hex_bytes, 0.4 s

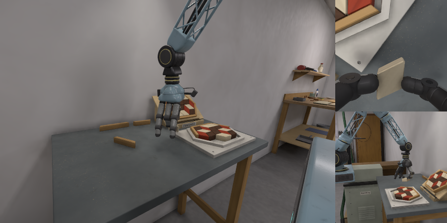R 38 215 636, 9 100 3, -33 6 -94, 30, tips 0 -29 158, 30 101 174, 0 24 161, -30 97 176. Base. Camera 295, 2 24 97, 100 -7 0

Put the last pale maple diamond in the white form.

8EB86681580A80DE18E6A8008008008007EB80A800800800800800800800800800
